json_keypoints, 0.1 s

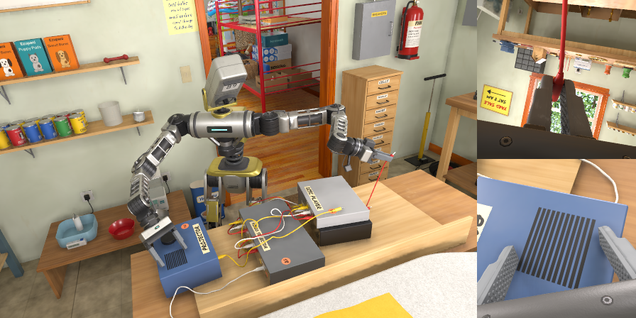R 657 -52 119, 34 60 -73, 86 -51 -3, 87. L 232 692 279, -15 91 -38, -99 -17 0, 10. Base. Camera 1393 415 897, -86 -23 -47, -20 97 -10
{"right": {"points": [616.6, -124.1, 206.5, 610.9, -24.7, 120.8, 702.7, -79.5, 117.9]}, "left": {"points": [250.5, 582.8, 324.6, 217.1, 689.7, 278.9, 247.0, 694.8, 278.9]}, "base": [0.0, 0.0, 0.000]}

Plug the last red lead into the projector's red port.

{"right": {"points": [613.9, -122.2, 189.6, 606.8, -27.2, 99.0, 699.9, -81.2, 99.0]}, "left": {"points": [249.6, 580.8, 333.6, 224.1, 691.2, 292.8, 243.9, 693.9, 292.8]}}
